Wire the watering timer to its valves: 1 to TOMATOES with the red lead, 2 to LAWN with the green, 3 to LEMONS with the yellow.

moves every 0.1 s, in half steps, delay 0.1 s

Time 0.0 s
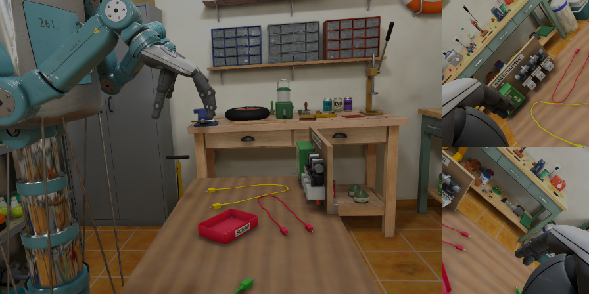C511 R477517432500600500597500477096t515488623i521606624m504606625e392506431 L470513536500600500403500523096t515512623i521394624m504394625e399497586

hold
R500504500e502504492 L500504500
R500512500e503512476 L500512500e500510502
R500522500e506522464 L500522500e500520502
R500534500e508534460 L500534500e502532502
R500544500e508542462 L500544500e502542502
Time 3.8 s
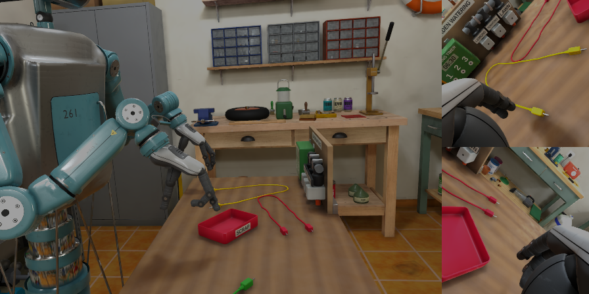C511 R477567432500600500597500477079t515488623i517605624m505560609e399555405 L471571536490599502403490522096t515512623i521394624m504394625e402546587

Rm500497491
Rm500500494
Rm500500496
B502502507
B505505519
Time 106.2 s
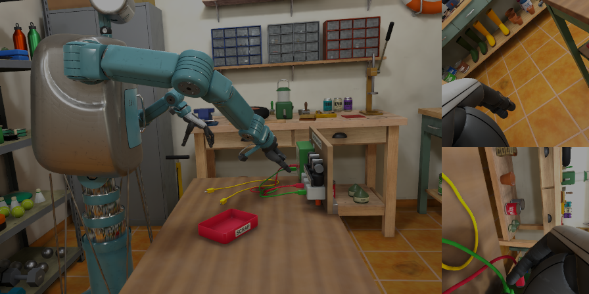C511 R550579541564576495508500600005t515532624i516561625m506544571e481498477 L470571627490599500401490497096t515512623i521394624m504394625e390546657

Rt500504500i500496500
Rt499499500i500496500
Rt500507497i501492497m500500499
Rt501513495i502486495m500500497
Rt501517494i502486494
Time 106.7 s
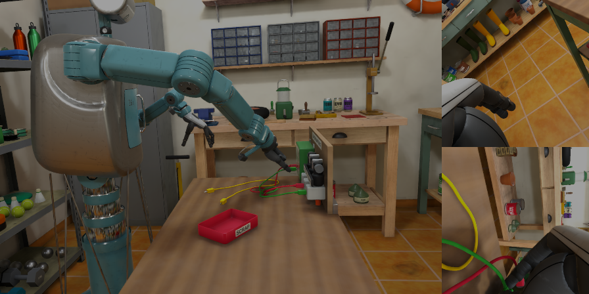C511 R550579542564576495508500600000t515535624i516557626m506543574e481498477 L470571627490599500401490497096t515512623i521394624m504394625e390546657

R504500498t501513496m500500497
R508500498498500500500t501513496i502488495m500500497
R512500495496498500500t501514495i503487494m500500497
R516500493494494498500t501516494i503485494m500500497
R522500493494494498500i503484493m500500497
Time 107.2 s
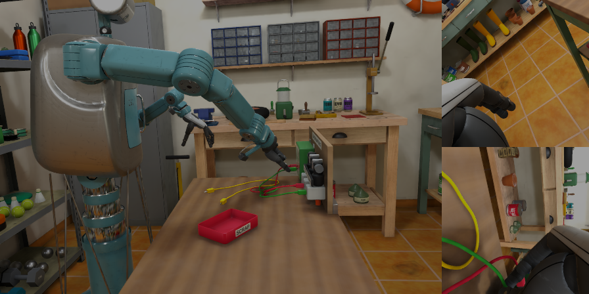C511 R550579541564577495507501600000t517538623i518554624m506543569e481497478 L470571627490599500401490497096t515512623i521394624m504394625e390546657

R524500491494494500500t500517493
R527498489494494500500t499518493i500482492m500501498
R529500488494494498500
R531500488496496496500t497519492i498480490m500501498
R531500488496498496500t496519492i498478489
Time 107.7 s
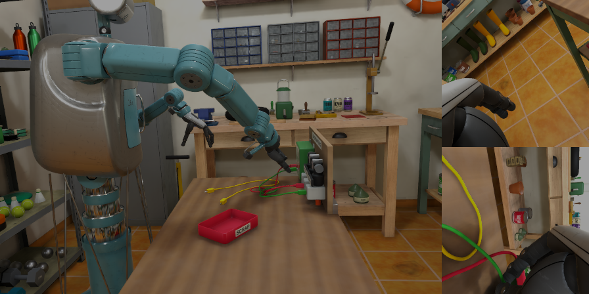C511 R551579541563577496500505600000t522541623i522556626m506544566e482494482 L469570627490599500401490497096t515512623i521394624m504394625e390546657

Rt497520491i500476488
hold
Rt498522490i503475487m500500499
hold
R529496488
R524494491
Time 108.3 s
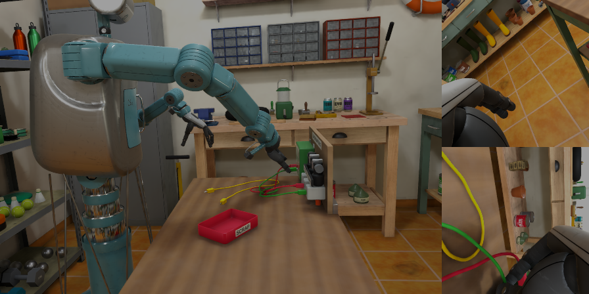C511 R551579541563578497497506600000t521541623i518555625m506545564e482494483 L469570627490599500401490497096t515512623i521394624m504394625e390546657

R518494493
R516494495
hold
R516496493
R522496491500502498500
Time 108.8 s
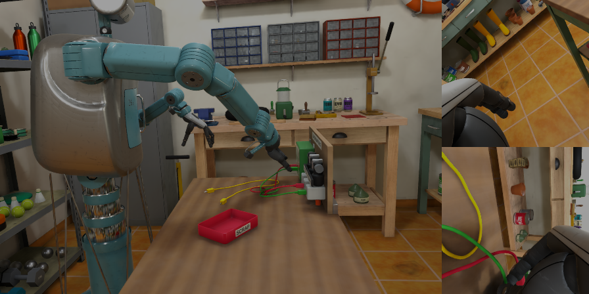C511 R552578541564577496498507600000t520541623i518555625m506545563e482493482 L470571627490599500401490497096t515512623i521394624m504394625e390546657

R525496489
R527494489
R531496486
R531496486
hold
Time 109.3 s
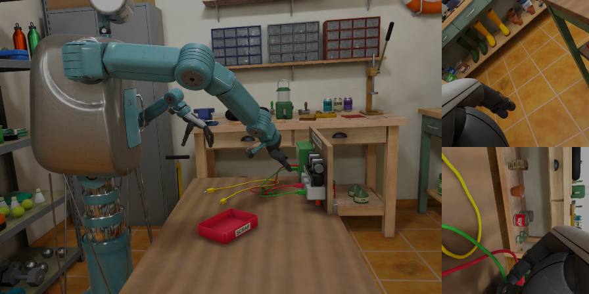C511 R552578541563578497498506600000t520541623i518555625m506545564e482494483 L469570627490599500401490497096t515512623i521394624m504394625e390546657

hold
R520496491502514494500t498518492i503478489m500500499
R508498498506522494500t497516494i502480491
R500498500508524496500t497514495i502482493
R494496502508520498500t499513495i503485494
R494498502504514498500t499513495
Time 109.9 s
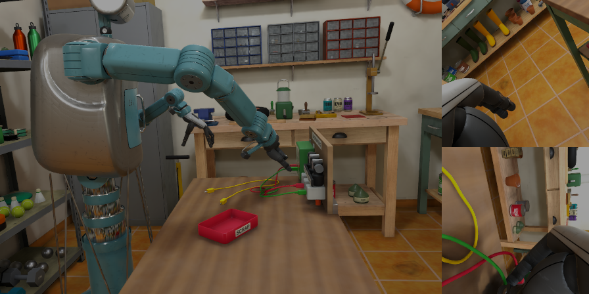C511 R551578541564577493508503600000t518540623i517555625m506545563e482495480 L470571627490599500401490497096t515512623i521394624m504394625e390546657

Rt499510496i501487495
Rt499507498i500489496
Rt500506498i501491497
Rt500503499i501494498
Rm500500501
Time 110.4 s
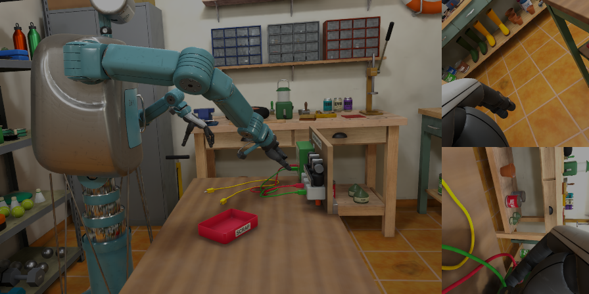C511 R551578541564576490515501599000t515540623i516555625m506545563e481496479 L470571627490599500401490497096t515512623i521394624m504394625e390546657

Rm500500502
R498502500
hold
R498502500
hold
hold
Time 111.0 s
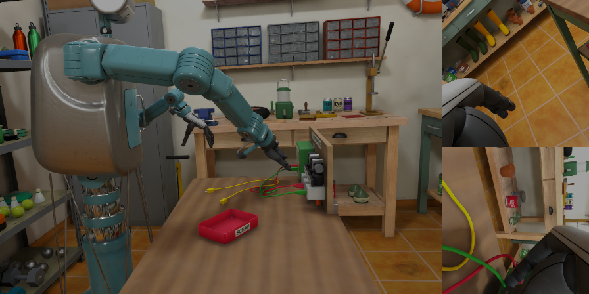C511 R550578542564576490514501599000t515539623i516554625m506545564e481496478 L470571627490599500401490497096t515512623i521394624m504394625e390546657

Rt501502500i501497499m500500501
Rt501497501i500502500m500499505
Rt500491501i499509500m500499504
Rt500489500i498511500m500499507
R502500500t500491500m500500505
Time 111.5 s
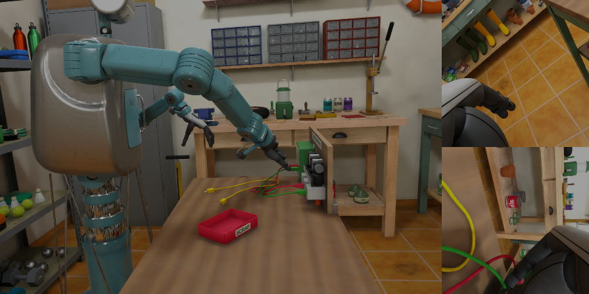C511 R550578541564576490514501599000t515537624i516557625m506544568e481496478 L470571627490599500401490497096t515512623i521394624m504394625e390546657

Ri499505500m500500505
hold
hold
R496490500
R486472501
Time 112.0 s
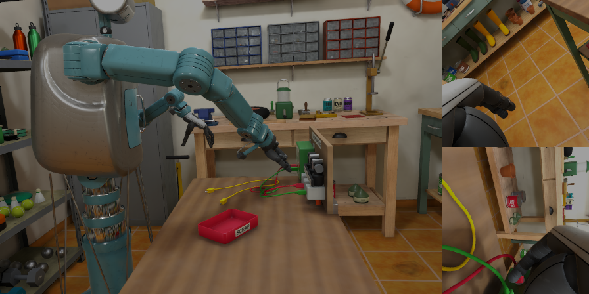C511 R550578541564576490514501599012t515528624i515566625m506544574e481496479 L470571627490599500401490497096t515512623i521394624m504394625e390546657

R476452497500502500500
R464432496502508500500e499430476
R456422492500516500500e495420476
R451420489500526500500e491432472
R451426483500534502500e489450473
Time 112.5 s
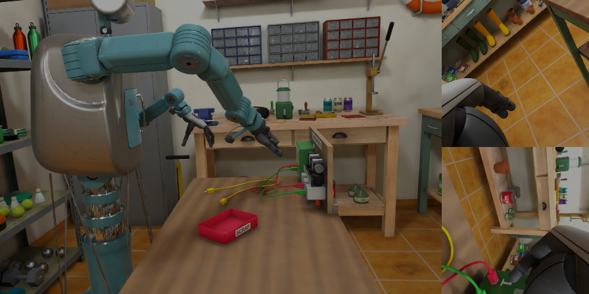C511 R542563540563576485522500597012t515528624i515566625m506544574e481483473 L470571627490599500401490497096t515512623i521394624m504394625e390546657

R451434479500538502500
R453440476500540500500
R455446474500540500500
R456450472498540500500
R456456468498540500500
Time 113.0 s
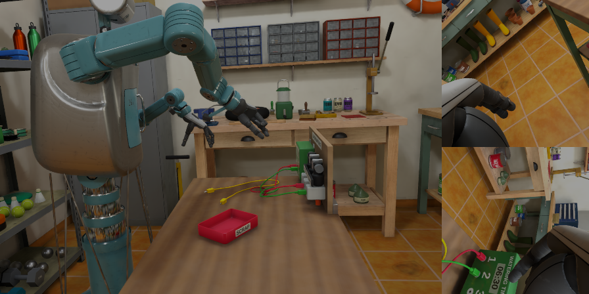C511 R529547534554577466554500584012t515528624i515566625m506544574e478472468 L470571627490599500401490497096t515512623i521394624m504394625e390546657

R456464466500538500500e494470506
R458470464500538500500 Le500500500
R458476464500540500500
R460486462498540500500
R462490462498540500500
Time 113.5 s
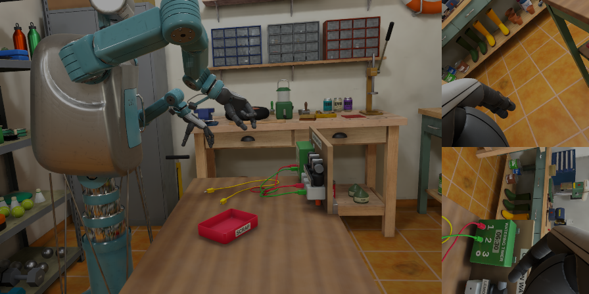C511 R517538524539577449580500560012t515528624i515566625m506544574e477466469 L470571627490599500401490497096t515512623i521394624m504394625e390546657

R462498462500540500500e503494516
R464506464500538500500e505502514 Le500500500
R466514464500538500500e507510514
R468524464498540502500e509510518
R472528465498540500500
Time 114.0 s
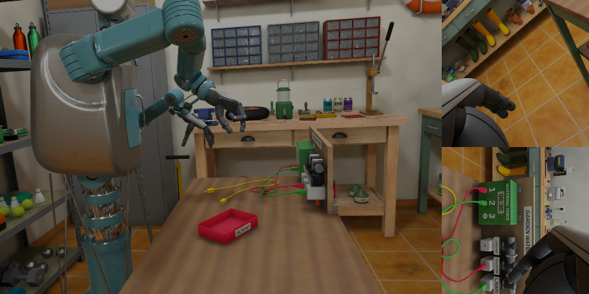C511 R506540514519577439596500529012t515528624i515566625m506544574e478467471 L470571627490599500401490497096t515512623i521394624m504394625e390546657

R474538467500540500500
R476550469500538500500
R480560471500538500500
R483568475500538500500
R487578479500538500500e509562520
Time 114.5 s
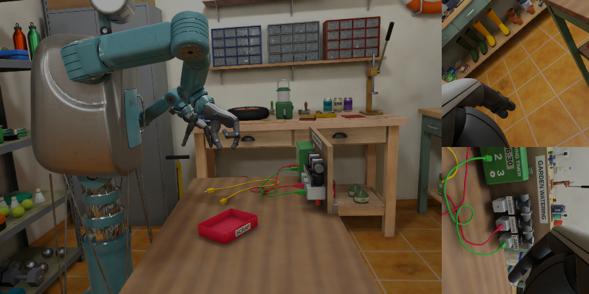C511 R499552506496577436600500494012t515528624i515566625m506544574e480476475 L470571627490599500401490497096t515512623i521394624m504394625e390546657

R489590483500538500500e507566524
R493590486500536500500
R495584490500530500500
R498568494500522500500
R500548498500514500500
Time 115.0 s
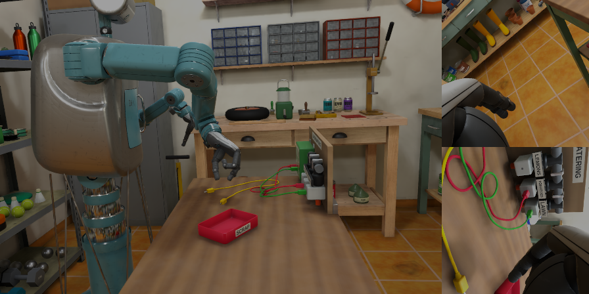C511 R496574502477577440593500464012t515528624i515566625m506544574e482493480 L470571627490599500401490497096t515512623i521394624m504394625e390546657

R500526500500508498500
hold
R500502500
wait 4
R502498500
hold
